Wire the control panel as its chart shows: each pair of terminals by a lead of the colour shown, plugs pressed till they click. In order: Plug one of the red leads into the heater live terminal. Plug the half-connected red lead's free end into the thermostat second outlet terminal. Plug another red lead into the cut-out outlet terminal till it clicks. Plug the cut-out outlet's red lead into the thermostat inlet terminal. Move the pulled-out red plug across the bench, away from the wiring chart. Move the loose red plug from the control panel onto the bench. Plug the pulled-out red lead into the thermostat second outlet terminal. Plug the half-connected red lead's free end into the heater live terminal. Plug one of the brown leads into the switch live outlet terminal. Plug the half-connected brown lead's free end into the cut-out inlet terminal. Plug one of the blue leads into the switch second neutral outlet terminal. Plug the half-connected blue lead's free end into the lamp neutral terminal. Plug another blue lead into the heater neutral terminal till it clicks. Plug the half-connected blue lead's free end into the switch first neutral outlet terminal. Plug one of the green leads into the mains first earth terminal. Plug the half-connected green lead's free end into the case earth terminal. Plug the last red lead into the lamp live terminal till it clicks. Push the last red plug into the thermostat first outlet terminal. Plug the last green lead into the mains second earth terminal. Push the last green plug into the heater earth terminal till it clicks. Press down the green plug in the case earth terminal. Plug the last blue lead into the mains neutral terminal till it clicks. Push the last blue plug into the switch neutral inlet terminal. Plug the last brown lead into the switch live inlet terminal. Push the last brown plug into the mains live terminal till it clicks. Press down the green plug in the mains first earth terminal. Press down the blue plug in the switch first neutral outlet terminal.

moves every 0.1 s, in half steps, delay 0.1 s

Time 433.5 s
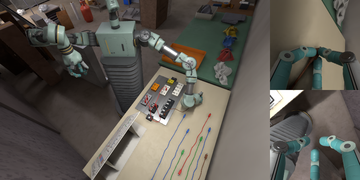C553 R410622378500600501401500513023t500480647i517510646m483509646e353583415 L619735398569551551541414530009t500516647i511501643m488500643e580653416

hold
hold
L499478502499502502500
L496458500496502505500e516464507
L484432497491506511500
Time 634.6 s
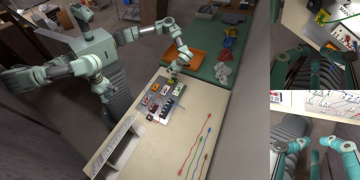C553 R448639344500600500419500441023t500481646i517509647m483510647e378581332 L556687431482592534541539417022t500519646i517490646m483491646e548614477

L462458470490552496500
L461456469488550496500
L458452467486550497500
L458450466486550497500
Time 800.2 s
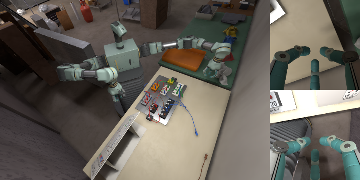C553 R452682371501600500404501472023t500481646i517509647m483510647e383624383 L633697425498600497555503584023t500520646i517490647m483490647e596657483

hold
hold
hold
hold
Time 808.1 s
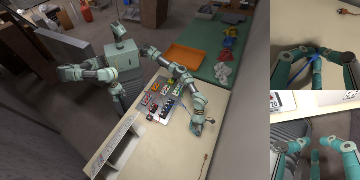C553 R453682371500600500404500472023t500481646i517509647m483510647e383624383 L591736321495576435494435424010t500517647i511499643m489499643e572684427

Lt500495498
Lt500493499
hold
hold
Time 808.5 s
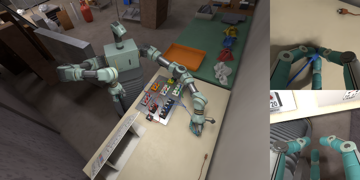C553 R453682371500600500404500472023t500481646i517509647m483510647e383624383 L591736321495576435494435424009t500516646i511499643m489499643e572684427

Lt500501500
hold
Lt500502499
hold
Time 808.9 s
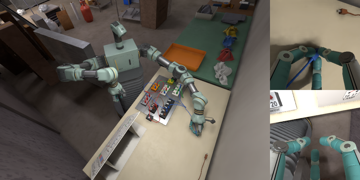C553 R453682371500600500404500472023t500481646i517509647m483510647e383624383 L591736321495576435494435424010t500516647i511499643m489499643e572684427

Lt500499499
Lt500498499
hold
L496494504
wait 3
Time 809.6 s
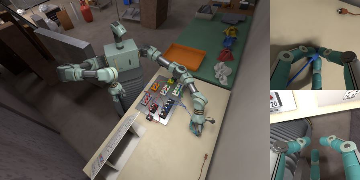C553 R453682371500600500404500472023t500481646i517509647m483510647e383624383 L591736321495576435494435424010t500516646i511499643m489499643e572684427

L496478504503502500500
L493458507507502499500
L484432518517508498500
L473416535529512496500
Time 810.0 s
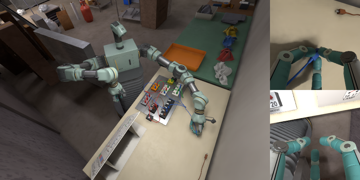C553 R453682371500600500404500472023t500481646i517509647m483510647e383624383 L590732321495577437494436423010t500516646i511499643m489499643e572682426

L462406548538518495500
L455404557543520494500
L452406563546522491500
L449410565546524491500
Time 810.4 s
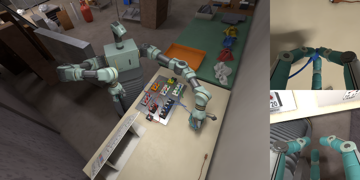C553 R453682371500600500404500472023t500481646i517509647m483510647e383624383 L585719328492588453485452413010t500516646i511499643m489499643e571671425

L447416567546526488500
L446422568546528488500
L446430571543530485500
L446440568539530486500
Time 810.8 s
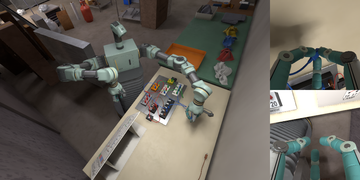C553 R453682371500600500404500472023t500481646i517509647m483510647e383624383 L577706340494598479468478408010t500516646i511499643m489499643e565655421

L459458553529524490500
hold
hold
hold
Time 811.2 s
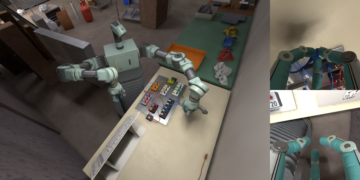C553 R453682371500600500404500472023t500481646i517509647m483510647e383624383 L572701346496600492457491410010t500516646i511499643m489499643e563649421

hold
hold
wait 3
L498500504
hold
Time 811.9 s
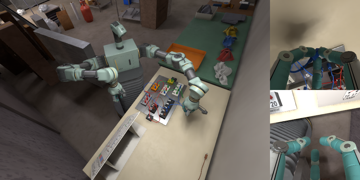C553 R453682371500600500404500472023t500481646i517509647m483510647e383624383 L572701347496600492457492410010t500516646i511499643m489499643e563649421

hold
hold
hold
L480488523510510493500
L465478545519522488500
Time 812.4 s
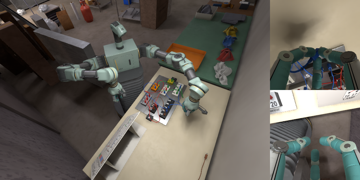C553 R453682371500600500404500472023t500481646i517509647m483510647e383624383 L572701347496600493457492410010t500516646i511499643m489499643e563650421

L450472561528534483500
L446474568529538482500
L446482568528540480500
L449490565525542480500
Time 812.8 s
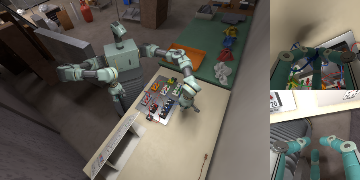C553 R453682371500600500404500472023t500481646i517509647m483510647e383624383 L565698355505600506443508418010t500516646i511499643m489499643e563644423

L453496561524544481500
L456500559521544481500
L459506556519544480500
L461510552517546480500
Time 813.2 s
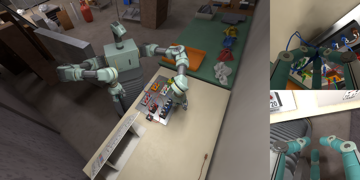C553 R453682371500600500404500472023t500481646i517509647m483510647e383624383 L558697365518597515427524436010t500516646i511499643m489499643e563638425

L465514548514548479500
L467518544511548482500
L471524537509548483500
L474528531508548485500
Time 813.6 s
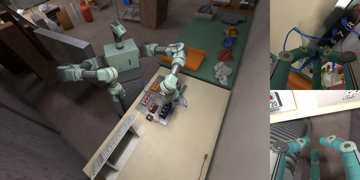C553 R453682371500600500404500472023t500481646i517509647m483510647e383624383 L553701373535593515416538462010t500516646i511499643m489499643e562634427

L482532525506550483500
L485534519505550485500
L491536514504550486500
L492540510502548487500
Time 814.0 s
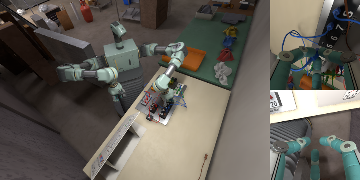C553 R453682371500600500404500472023t500481646i517509647m483510647e384624383 L551706376546589507412546486010t500516646i511499643m489499643e563634428

L495550507501542489500
L497560506500534492500
L498558504
L500548503
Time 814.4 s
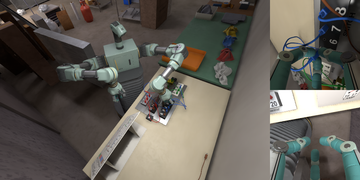C553 R453682371500600500404500472023t500481646i517509647m483510647e384624383 L551713376551586498414551503010t500516646i511499643m489499643e563636427

L500530503499504499500
hold
hold
L497500503
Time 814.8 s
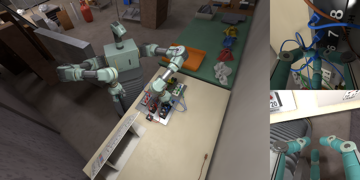C553 R453682371500600500404500472023t500481646i517509647m483510647e384624383 L551719376551586496414551506010t500516646i511499643m489499643e564640426

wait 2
L499498501
hold
L499500501500500494500
L497502503502500485500
L496504504503500476500
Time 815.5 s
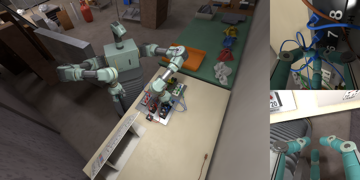C553 R453682371500600500404500472023t500481646i517509647m483510647e383624383 L551719376552585496415552506010t500516646i511499643m489499643e563640425

L494506503503500470500
L494506503503500468500
L496506501502500466500
L497506503503500470500
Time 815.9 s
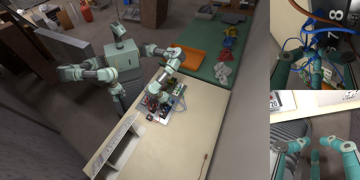C553 R453682371500600500404500472023t500481646i517509647m483510647e384624383 L551720376563578497423563506010t500516646i511498643m489499643e557639421

L497506503
L497506503
L499506501
L499506501
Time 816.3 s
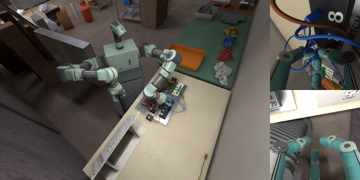C553 R453682371500600500404500472023t500481646i517509647m483510647e384624383 L551721376572569498431572507010t500516646i511498643m488499643e550639416

L499508501
L499510501
L499512501
hold
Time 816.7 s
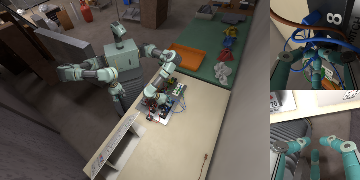C553 R453682371500600500404500472023t500481646i517509647m483510647e384624383 L551722376573569498431572507009t500516645i510497643m488499644e550640415

hold
Lt500500502
L501506501t500500503
Lt500500504
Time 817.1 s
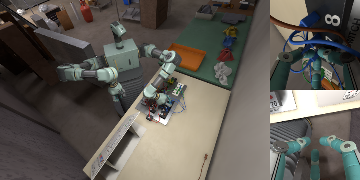C553 R453682371500600500404500472023t500481646i517509647m483510647e384624383 L550722376573569498431573507009t500515647i510496643m487498644e550640415

hold
L501506501t500501501
Lt500502499
R501498501
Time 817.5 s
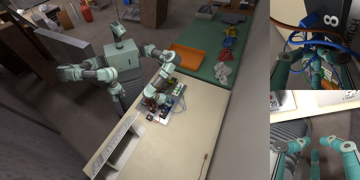C553 R453682371500600500404500472023t500481646i517509647m483510647e384624383 L550723376572569498431572507009t500514648i510496643m487498644e550641415

hold
L503510500t500501498
L504514499
L504516499t500500498
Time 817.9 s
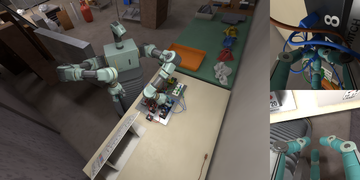C553 R453682371500600500404500472023t500481646i517509647m483510647e384624383 L550723376573569498431573507010t500516646i510496643m487498644e550641415

L504518499
Lt500500501
L503516500t500500502m518506490
hold
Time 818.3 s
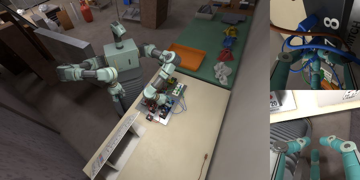C553 R453682371500600500404500472023t500481646i517509647m483510647e384624383 L550724376573569498432573506010t500514645i509495643m487496644e550642415

Lt500502502
Lt500504502
Lt500506503
Lt500508503
Lt500510504
L504510502t500509501i510494505m493493504
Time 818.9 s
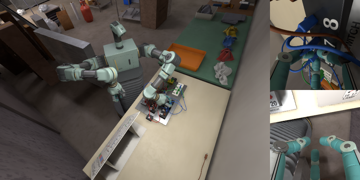C553 R453682371500600500404500472023t500481646i517509647m483510647e384624383 L550724376573569498432573506009t500513646i510495643m488496644e550642415

L504504502t500511501i512493505m492491504
L504498502501502507500t500512501i513493505m491491504
L506490500500502521500t500514503i510496502m496496501
L506484503500500535500t500515505i501500500m500501500
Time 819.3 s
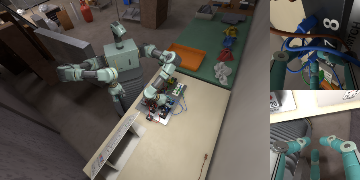C553 R453682370500600500404500472023t500481646i517509647m483510647e384624383 L551724376570571498429570507028t500516643i522487648m480487648e552641416

L506482503499500544500t500514505i497502499m502502499e580512552
L507482505500500548500t500512504e581514556
L508482503500500548500t500509503i497502499e575518556
L508480500500500548500t500506502e570520556
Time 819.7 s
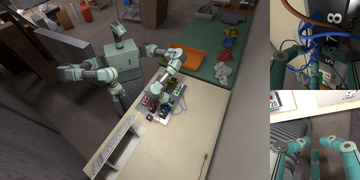C553 R453682371500600500404500472023t500481646i517509647m483510647e383624383 L551722376554584498416554508031t500526647i520489647m481489647e561642422

L508480500500498548500t500502501e563520554
L507480502500498548500t500494499e558524552
L507480502500498548500t500492498
L507480502500498548500t500492498
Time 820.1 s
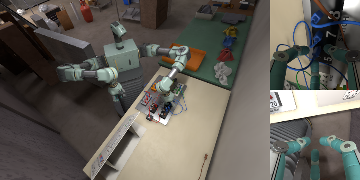C553 R453682371500600500404500472023t500481646i517509647m483510647e383624383 L552720376531595499405531507031t500527648i519489647m481489647e571644431

L507480502500498548500t500496499
L506484500499498541500
hold
L501492501
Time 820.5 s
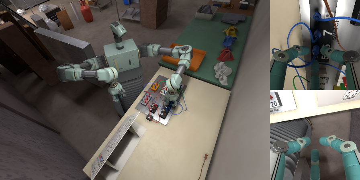C553 R453682371500600500404500472023t500481646i517509647m483510647e383624383 L552717376505600500400505506027t500521647i519490647m481489647e579649439

hold
hold
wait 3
L499500501
hold
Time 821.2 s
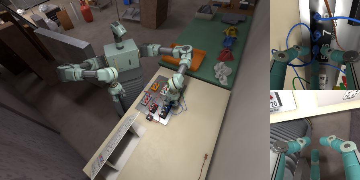C553 R453682371500600500404500472023t500481646i517509647m483510647e383624383 L552717376503600499400503506027t500521647i519490647m481489647e580649440

hold
L499498501
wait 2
Lt500492500i495502500m507504500
L498498504t500490500m509505500
Lt500495500i495503500m504503500
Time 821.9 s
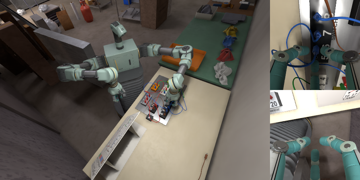C553 R453682371500600500404500472023t500481646i517509647m483510647e383624383 L552717376503600499400503506021t500517647i517490647m484491647e580649440

Lt500496500i495503500m505503500
Li495503500
Lt500494497i494504496m507504496
L497498503t500499500i498501500m501501500
